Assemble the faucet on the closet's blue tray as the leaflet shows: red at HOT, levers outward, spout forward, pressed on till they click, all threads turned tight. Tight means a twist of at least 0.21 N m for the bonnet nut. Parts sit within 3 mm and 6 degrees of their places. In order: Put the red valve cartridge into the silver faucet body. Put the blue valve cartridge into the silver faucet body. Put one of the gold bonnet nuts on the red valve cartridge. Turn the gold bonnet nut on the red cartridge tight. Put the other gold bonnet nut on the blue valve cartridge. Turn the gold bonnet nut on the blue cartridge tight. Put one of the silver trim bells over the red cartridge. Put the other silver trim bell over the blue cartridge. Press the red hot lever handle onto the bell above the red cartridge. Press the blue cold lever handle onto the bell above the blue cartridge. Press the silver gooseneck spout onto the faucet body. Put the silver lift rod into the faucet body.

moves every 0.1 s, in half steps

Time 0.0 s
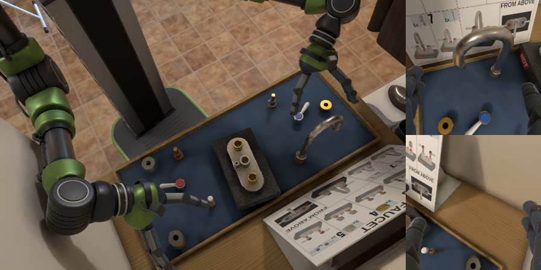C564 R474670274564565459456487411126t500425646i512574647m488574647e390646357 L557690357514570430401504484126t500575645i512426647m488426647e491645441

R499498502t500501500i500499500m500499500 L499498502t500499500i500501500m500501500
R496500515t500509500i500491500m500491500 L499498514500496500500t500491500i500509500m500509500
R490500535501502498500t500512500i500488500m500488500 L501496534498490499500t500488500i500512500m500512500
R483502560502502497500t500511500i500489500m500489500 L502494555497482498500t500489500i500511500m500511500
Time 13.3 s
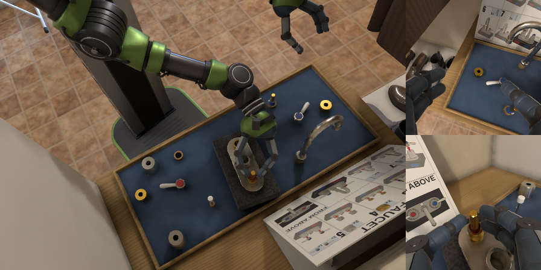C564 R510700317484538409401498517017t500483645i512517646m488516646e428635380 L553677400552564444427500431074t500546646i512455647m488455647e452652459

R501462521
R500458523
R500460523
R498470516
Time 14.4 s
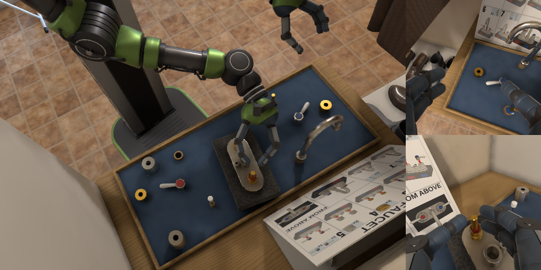C564 R511692321484538409401498517017t500482645i512517646m488517646e423639383 L553677400552564444427500431074t500546646i512455647m488455647e452652459

hold
R496498499
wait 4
R496498499 L496498499 B500501500
R494498498 L492498497 B500502500
R491498495 L489498494 B500504500
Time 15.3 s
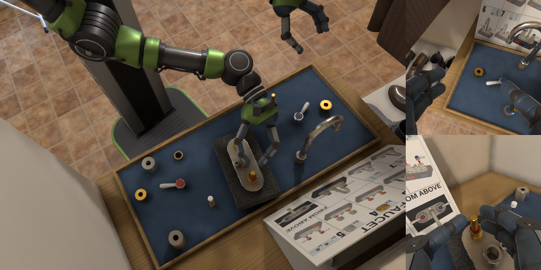C564 R511692321484538409401498517017t500482645i512517646m488517646e423639383 L553677400552564444427500431074t500546646i512455647m488455647e452652460

R488498493 L488498493 B500506500
R485498490 L485498490 B500507500
R481498488 L481500488 B500509500
R478498485 L478500485 B500510500
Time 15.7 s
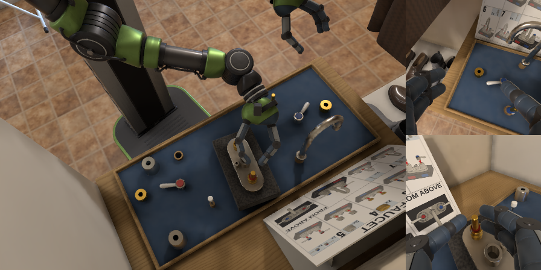C564 R512692321484538409401498517017t500482645i512517646m488517646e423640385 L553677400552565444427500431074t500546646i512455647m488455647e453652462

R474498482 L476498481 B500512500
R473498479 L475498480 B500512500
R472498478 L472498478 B500514500
R470500477 L469498478 B499514500
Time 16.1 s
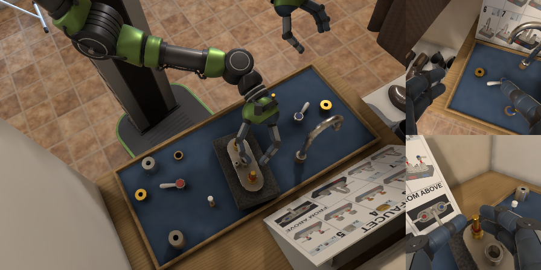C564 R512692322484538409401498517017t500482645i512517646m488517646e422642387 L553677400552564444427500431074t500546646i512455647m488455647e454652467

R467498474 L466498476 B499515500
R464498474 L466498476 B500516500
R464498474 L463498473 B500517500
R465498473 L465498473 B500517500
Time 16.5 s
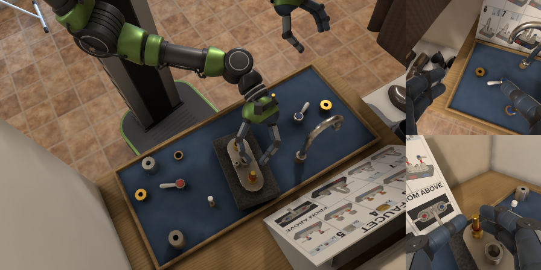C564 R512692322484538409401498517017t500482645i512517646m488517646e422645391 L554677401553565445427500431074t500546646i512455647m488455647e456651473

R465498473 L465498473 B500517500
R465498473 L465498473 B500517500
R463500473 L464498472 B500516500
R463498473 L463498473 B500516500
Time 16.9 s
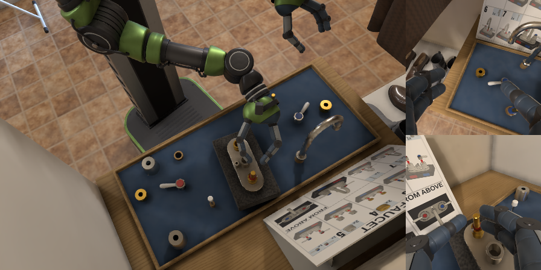C564 R512692322484538409401498517017t500482645i512517646m488517646e423647395 L554677401553565445427500431074t500546646i512455647m488455647e460650480

R464500474 L464498474 B499515500
R467498474 L466500476 B499515500
R470498476 L469498478 B500514500
R472498478 L472498478 B500513500
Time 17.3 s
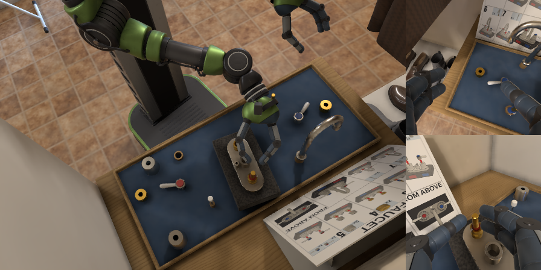C564 R512692322484538409401498517017t500482645i512517646m488517646e423648399 L553677401553565445427500431074t500546646i512455647m488455647e463650488

R475498480 L475498480 B500511500
R475500483 L476498481 B500510500
R477498484 L477498484 B500509500
R480498487 L480498487 B500508500
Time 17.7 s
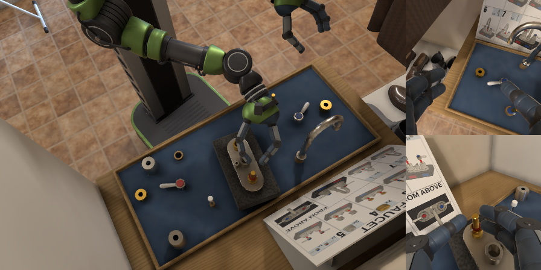C564 R512692322484538409401498517017t500482645i512517646m488517646e424649402 L554677400553564444427500431074t500546646i512455647m488455647e466650492

R483498489 L483500489 B500506500
R488498493 L488500493 B500504500
R489500494 L489498494 B500503500
L492498497
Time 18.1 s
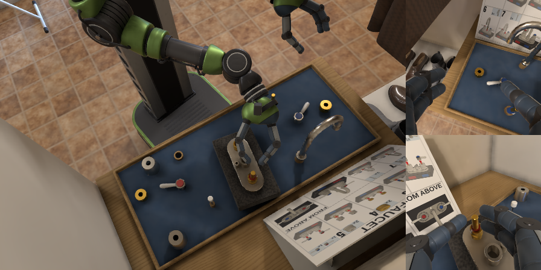C564 R512692322484538409401498517017t500482645i512517646m488517646e424649403 L553677400552564444427500431074t500546646i512455647m488455647e468649495

hold
hold
hold
hold
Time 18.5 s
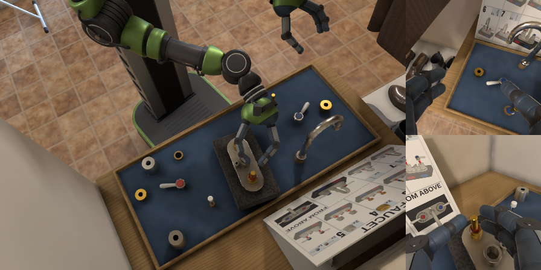C564 R511692321484538409401498517017t500482645i512517646m488517646e424649403 L553677400552564444427500431074t500546646i512455647m488455647e468649495

hold
R473490492495492491500 L488512470482494504500t500492500i500508500m500508500
R444480481492482481500 L476526440463484504500t500488500i500512500m500512500
R409470464489466471500 L462538412448472508500t500488500i500512500m500512500
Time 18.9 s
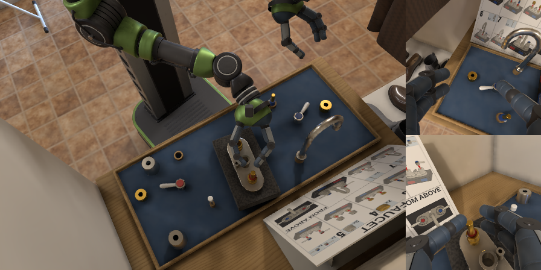C564 R507691319491536407401504511017t500482645i512517646m488517646e419651404 L551679394554559440430491429058t500538646i512463647m488463647e468649496

R386462454492452465500 L457542403445460508500t500488500i500512500m500512500
R375460455493446467500 L454546410455452503500t500488500i500512500m500512500
R375462465494446469500 L452548422470450496500t500487500i500512500m500512500
R381466480494448475500 L449550439481448488500t500495499i500504499m500504499
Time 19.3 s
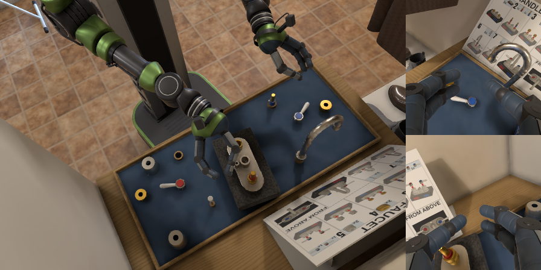C564 R488686312524532408404523483017t500482645i512517646m488517646e397652414 L545686379569545443450472418030t500524646i512476647m488476647e475649501

R385466491494450482500 L446548450488446483500t500484494i500513496m500513496
R384470502497454495500 L437550463492440481500t500497499i500502499m500502499
R380474513501456508500 L430550476497432485500t500487496i500510498m500510498
R372478527509458525500 L423554491507422491500t500505503i500498502m500498502
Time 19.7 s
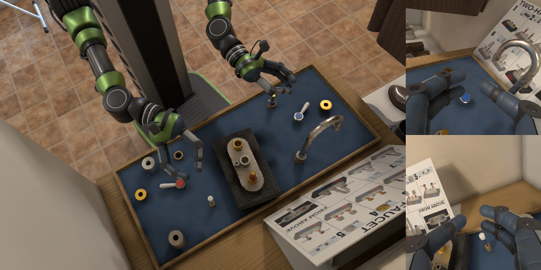C564 R471680312548530418413525458017t500482645i512517646m488517646e393651427 L536694373588536468477472407013t500513642i512484645m488484645e485652492

R362482536516460541500 L423556503518414499500t500497500i500503500m500503500
R352484546523468551500 L429556513533414503500t500507503i500497502m500497502
R348486551527478557500 L440552519542422505500
R364488546526488551500 L456538517542442502500i500497501m500497501
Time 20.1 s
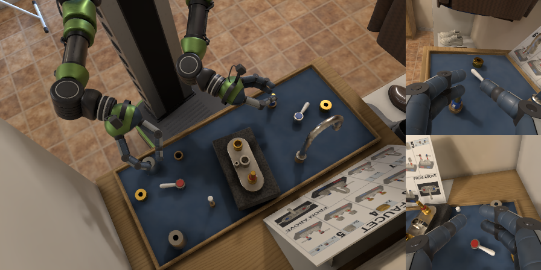C564 R447678319551552431417508444017t500482645i512517646m488517646e399649434 L525704375592537515520488403020t500519645i512482647m488482647e484651465

R390490536523496541500 L473526512534460502500
R431492522515500527500 L489512507522478502500i500499500m500499500
L496506505
hold
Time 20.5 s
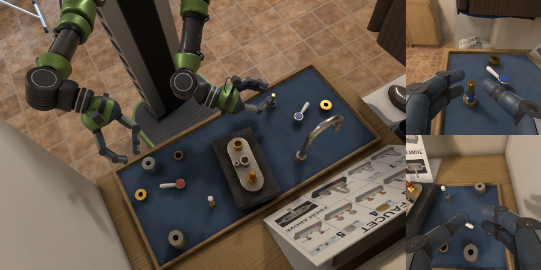C564 R436677323543564436417500444017t500482645i512517646m488517646e403649435 L522706376589534531533500406022t500520646i512480647m488480647e481648452

hold
hold
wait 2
R503498502 L502498501
L503498502
